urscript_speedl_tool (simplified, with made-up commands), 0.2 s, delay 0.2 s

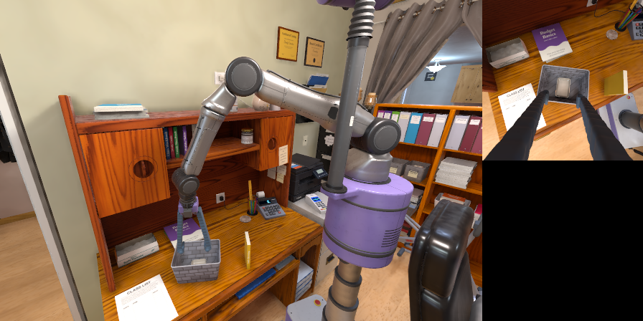R -225 722 819, -3 97 24, 99 0 12, 101. Camera 957, 0 31 95, 100 -1 0

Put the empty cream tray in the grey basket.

halt
